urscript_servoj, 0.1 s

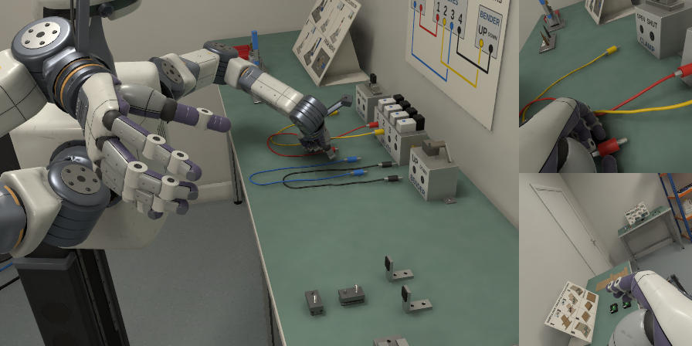R joints 53 124 3 138 76 -88 146, 343 -429 503, 94 -6 -35, -4 -100 7, 96, tips 15 -12 123, 21 106 124, 4 106 125, -13 107 122, -28 104 102. L joints 38 77 -57 119 38 -103 157, 428 492 -4, 34 12 -93, 34 -94 0, 12, tips 18 -28 106, 18 -66 107, 6 -44 74, -10 -40 66, -21 -39 60. Torso joints 655. Base. Camera 467 -868 734, -15 85 -50, 99 13 -7
servoj([0.9213, 2.1587, 0.0557, 2.4064, 1.3270, -1.5432, 2.5410]) # right
rq_move(0) # right
set_thumb([0.015, -0.012, 0.123]) # right
set_index([0.021, 0.106, 0.124]) # right
set_middle([0.004, 0.106, 0.125]) # right
set_ring([-0.013, 0.107, 0.122]) # right
set_little([-0.028, 0.104, 0.102]) # right
servoj([0.6608, 1.3506, -1.0016, 2.0780, 0.6563, -1.8032, 2.7359]) # left
rq_move(224) # left
set_thumb([0.018, -0.028, 0.106]) # left
set_index([0.018, -0.066, 0.107]) # left
set_middle([0.006, -0.044, 0.074]) # left
set_ring([-0.010, -0.040, 0.066]) # left
set_little([-0.021, -0.039, 0.060]) # left
set_torso([0.655])
set_base([0.000, 0.000, 0.0000])

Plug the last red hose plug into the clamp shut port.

servoj([0.9167, 2.1604, 0.0604, 2.4058, 1.3284, -1.5430, 2.5428]) # right
servoj([0.6597, 1.3496, -1.0031, 2.0762, 0.6553, -1.8016, 2.7348]) # left
rq_move(243) # left
set_thumb([0.017, -0.033, 0.106]) # left
set_index([0.018, -0.061, 0.107]) # left
set_middle([0.006, -0.043, 0.073]) # left
set_little([-0.021, -0.039, 0.059]) # left
set_base([0.000, 0.000, -0.0001])
